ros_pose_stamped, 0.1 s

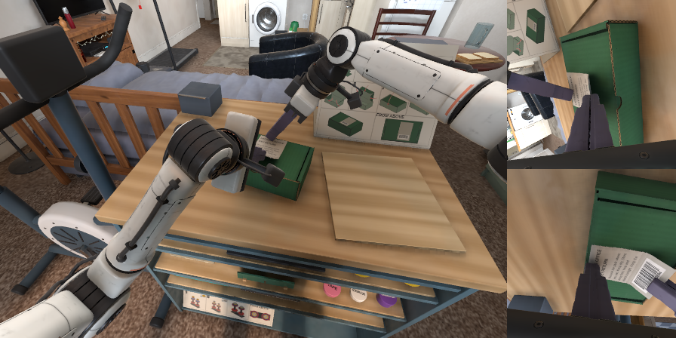R 648 2 82, 17 49 -86, -95 32 -1, 0. L 553 29 91, 74 -24 -63, -60 20 -78, 0. Base. Head 5 44. Camera 150 7 431, 72 6 -69, 9 -100 0
right_pose: {position: {x: 0.6477, y: 0.0020, z: 0.0824}, orientation: {x: -0.565, y: 0.781, z: 0.153, w: 0.217}}
right_gripper: {position: 0.0000}
left_pose: {position: {x: 0.5534, y: 0.0295, z: 0.0909}, orientation: {x: -0.530, y: 0.730, z: -0.348, w: 0.256}}
left_gripper: {position: 0.0001}
base: {forward: 0.0000, left: 0.0000, turn_left: 0.000}
head: {pan: 0.089, tilt: 0.766}

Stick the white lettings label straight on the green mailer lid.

right_pose: {position: {x: 0.6437, y: 0.0028, z: 0.0865}, orientation: {x: -0.565, y: 0.784, z: 0.151, w: 0.208}}
right_gripper: {position: 0.0002}
left_pose: {position: {x: 0.5533, y: 0.0296, z: 0.0899}, orientation: {x: -0.531, y: 0.731, z: -0.347, w: 0.253}}
left_gripper: {position: 0.0000}
